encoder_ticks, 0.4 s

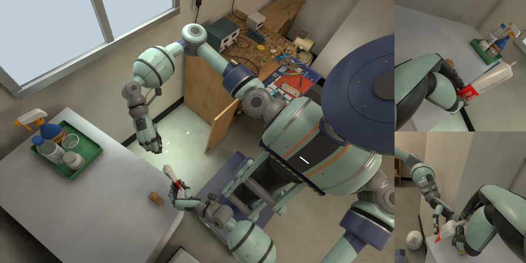R joints 50 101 -51 108 152 -62 -52, 389 -379 1091, -8 45 -89, 62 72 31, 2, tips 18 34 107, 19 56 108, 7 45 63, -10 43 56. L joints 67 8 -92 98 38 -29 116, 411 -273 951, -41 -81 -41, -91 36 20, 7, tips 15 -35 125, 21 -57 126, 4 -56 125, -13 -52 122. Torso joints 410. Camera 557 -120 1785, -39 -27 -88, -68 72 8
2615,3200,1469,3279,3782,1340,1453,2,18,34,107,19,56,108,7,45,63,-10,43,56,2812,2137,1006,3161,2481,1718,3373,7,15,-35,125,21,-57,126,4,-56,125,-13,-52,122,410

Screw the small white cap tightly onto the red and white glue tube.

2597,3163,1479,3327,3740,1449,1537,0,18,38,104,20,50,105,7,45,63,-10,42,57,2812,2137,1006,3162,2481,1718,3373,0,17,-53,119,20,-43,120,4,-55,125,-12,-49,120,410
